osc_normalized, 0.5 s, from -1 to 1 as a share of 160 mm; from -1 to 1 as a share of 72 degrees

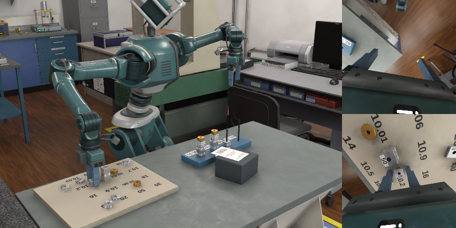R 134 -668 35, -1 0 -100, 85 -53 -1, 36. L 381 169 210, 0 0 -100, 0 100 0, 110. Base. Camera 879 -1665 678, -39 86 -32, 91 41 -1

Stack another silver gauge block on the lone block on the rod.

[0.001, -0.003, -0.004, 0.000, 0.000, 0.000, 0.66, 0.000, 0.000, 0.000, 0.000, 0.000, 0.000, -1.00, 0.000, 0.000, 0.000]
